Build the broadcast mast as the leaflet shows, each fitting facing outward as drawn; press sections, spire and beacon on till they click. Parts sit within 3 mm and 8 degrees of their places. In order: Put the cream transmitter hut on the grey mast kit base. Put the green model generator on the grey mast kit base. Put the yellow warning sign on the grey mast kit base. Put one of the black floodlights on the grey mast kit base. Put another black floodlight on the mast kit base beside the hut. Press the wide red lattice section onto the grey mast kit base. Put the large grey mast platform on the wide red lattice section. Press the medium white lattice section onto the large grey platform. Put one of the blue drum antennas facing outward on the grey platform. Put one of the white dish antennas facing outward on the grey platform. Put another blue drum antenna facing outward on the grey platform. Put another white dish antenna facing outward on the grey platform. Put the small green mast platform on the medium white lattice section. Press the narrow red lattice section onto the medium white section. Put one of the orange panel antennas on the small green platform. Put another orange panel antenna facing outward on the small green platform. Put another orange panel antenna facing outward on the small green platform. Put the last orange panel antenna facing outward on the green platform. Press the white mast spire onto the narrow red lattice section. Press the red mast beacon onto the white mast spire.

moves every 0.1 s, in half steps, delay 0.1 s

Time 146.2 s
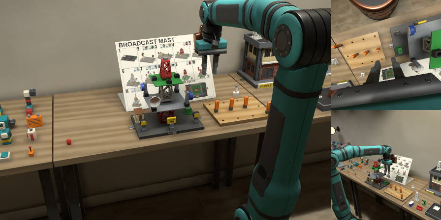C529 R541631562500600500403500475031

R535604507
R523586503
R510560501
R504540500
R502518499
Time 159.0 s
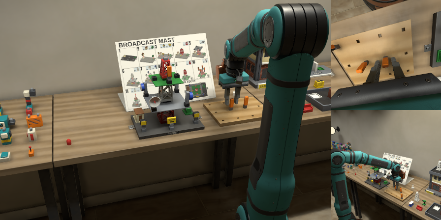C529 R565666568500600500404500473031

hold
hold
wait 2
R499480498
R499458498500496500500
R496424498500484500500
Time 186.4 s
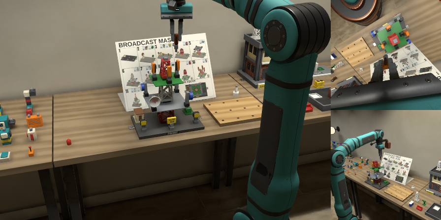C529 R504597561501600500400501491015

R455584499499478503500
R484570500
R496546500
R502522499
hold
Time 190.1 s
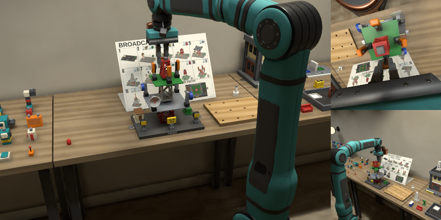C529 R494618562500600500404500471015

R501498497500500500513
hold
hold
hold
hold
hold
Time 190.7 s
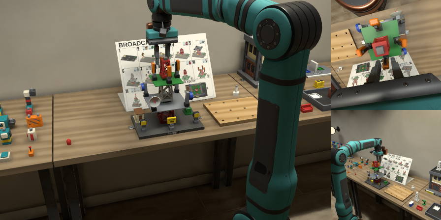C529 R494618562501600500404501471028

hold
hold
hold
R502480499
R504458500
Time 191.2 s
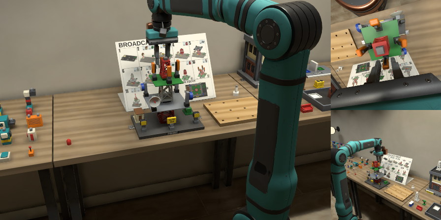C529 R494618562501600500404501471028

R513430506
R530420515
R561448536
R593492554
R612532566500502500500
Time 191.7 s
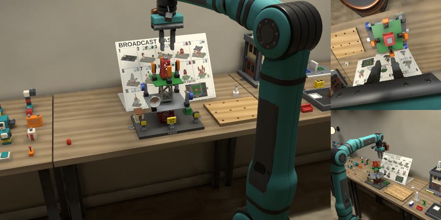C529 R501606566500600500404500471028

R616548566
R613556565
R612560564
R611564565502502499500
R608566564
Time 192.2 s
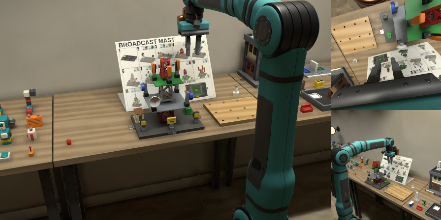C529 R526618581500600500404500472028

R608566564
R607570562501502497500
R607572562
R604574561
R602576562500502500500
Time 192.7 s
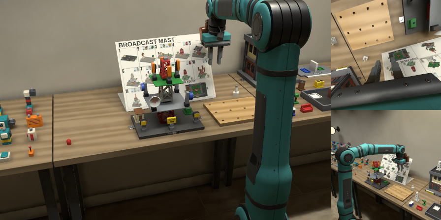C529 R551634596500600500404500474028

R600578559
R597582557
R589582552
R572578543
R553568531
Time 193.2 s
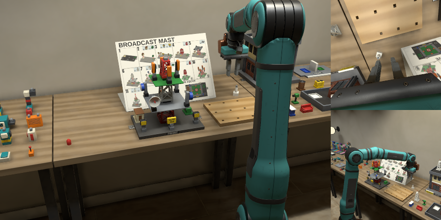C529 R573652609500600499403499475028

R532552518
R516534507
R505518501
hold
hold
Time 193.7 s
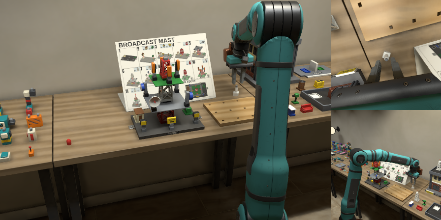C529 R579662613500600500403500475028

hold
hold
hold
R496496498
hold
R496496498
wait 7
R499510498
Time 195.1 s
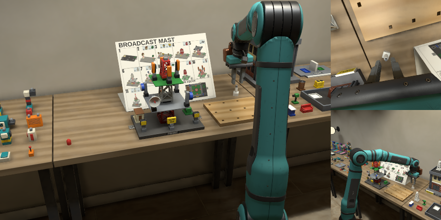C529 R579662613500600500403500475028

R499524498502502499500
R499540498
R498544497
R498538497
R499528498
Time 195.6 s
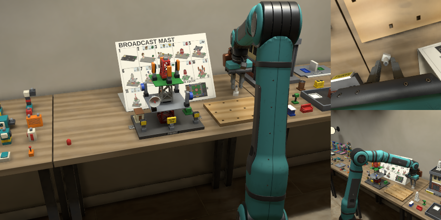C529 R579670613500600500403501475028

R499516498
R499508498
hold
hold
R499498498500500500472
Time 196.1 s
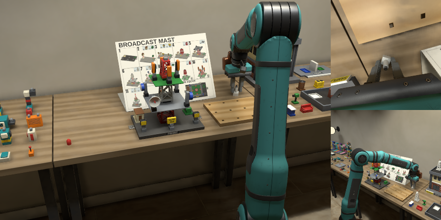C529 R579673613500600500403501475028

hold
hold
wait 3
R499478498
R495456496500498500500
R483420487500496500500
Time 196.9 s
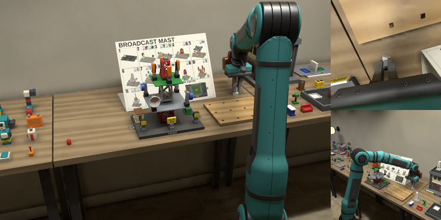C529 R579672613500600500403500475012

R469398475500492500500
R450382460500486500500
R437382449500482500500
R425388440498480501500
R417396435498480501500
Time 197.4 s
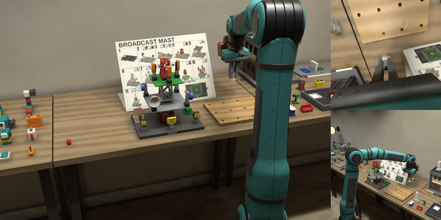C529 R571651607501600501405501468012

R411404432498480501500
R409408429501480502500
R405412426501478502500
R404416425498478501500
R401422424498478501500
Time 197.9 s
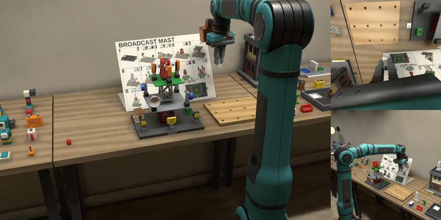C529 R551628591500600501412501453012

R401426424498480501500
R399428420499480503500
R398430419498480501500
R396434420498478501500
R395438418498480501500
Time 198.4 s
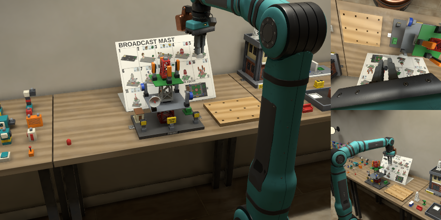C529 R528611574500600500421500438012

R395444418499482503500
R395452418499486503500
R406468428
R421486438498496501500
R448504459
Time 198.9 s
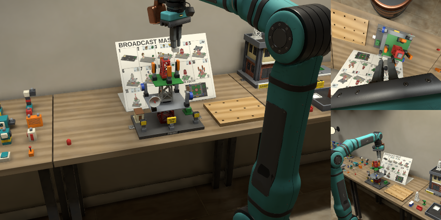C529 R504600556500600500430500429012

R472514477
R490514492
hold
hold
hold
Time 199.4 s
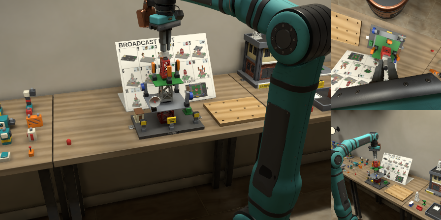C529 R497602551500600500430500428012

hold
hold
hold
R503498498
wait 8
R502500499
R502504499503500501500
R502510499
R502512496
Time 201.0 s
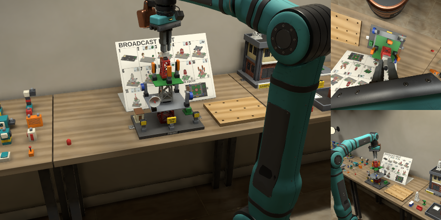C529 R497602551500600500430500428012

R502514499
R502514499
R502516499
R501518497
R501518497
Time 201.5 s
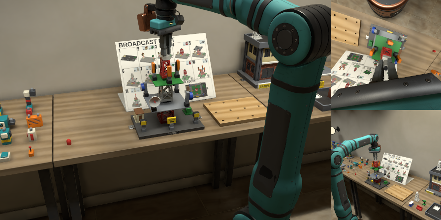C529 R497606551500600501430500428012

R502522499
R502524499
R500526500
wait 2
R502510499
R502496499
R502494499
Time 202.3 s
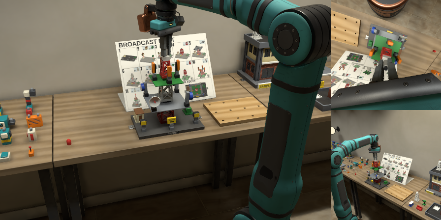C529 R497606551499600501430500428012

R502494496503500501515
hold
hold
R502496499500500500500
hold
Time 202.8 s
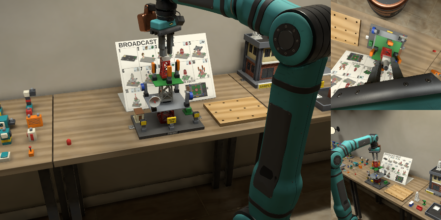C529 R497606550499600501430500428027

hold
hold
hold
R501478497
R498454497
R482428490
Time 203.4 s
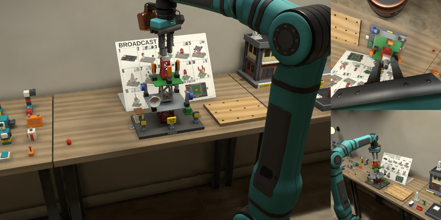C529 R497604551499600501430500428027

R457424479500502500500
R422458463500506500500
R394506451500508500503
R379550446500512500500
R378568444498512501500
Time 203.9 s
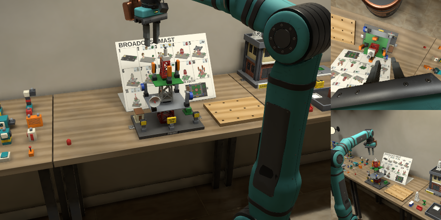C529 R482595544500600502428501431030

R381578445498514501500
R387582446498514501500
R388586448498514501500
R390588449499512503500
R391590451499512503500
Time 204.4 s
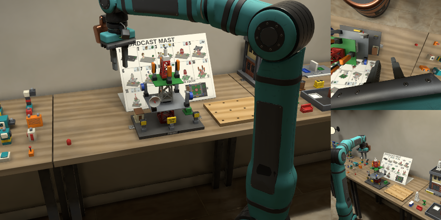C529 R455614532500600501421501439030

R394594451500514500500
R395596453500514500500
R397600452498514501500
R402602453499514503500
R405606454499514503500
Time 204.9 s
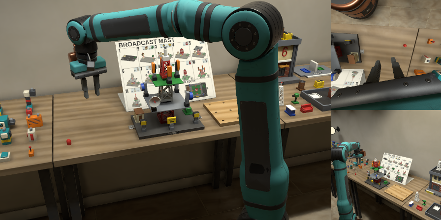C529 R430636522501600500415501448030

R410608458499512503500
R419610462498510501500
R436604471
R454592478
R476566487
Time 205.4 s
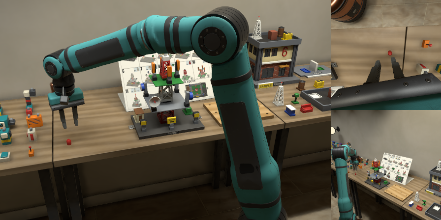C529 R411661513501600500411501454030

R490542492
R498518497
R502506499
hold
hold
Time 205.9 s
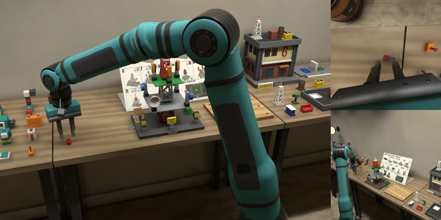C529 R408669512500600500411500455030

hold
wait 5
R502510499
R502522499503498501500
R502532499
R501532497
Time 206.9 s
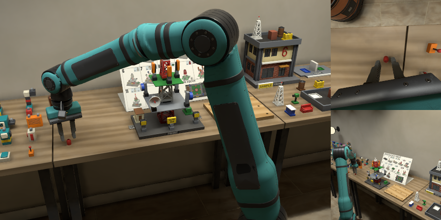C529 R409672512500600500411500454030

R502524499500500500500
R502514499
hold
hold
R502496499500500500477
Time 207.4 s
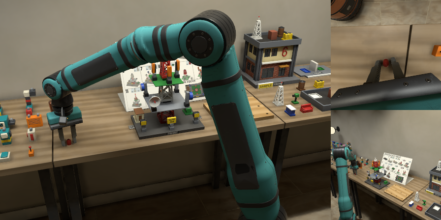C529 R409677512500600501411500454030

hold
hold
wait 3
R505480501
R514460503
R532430511500502500500
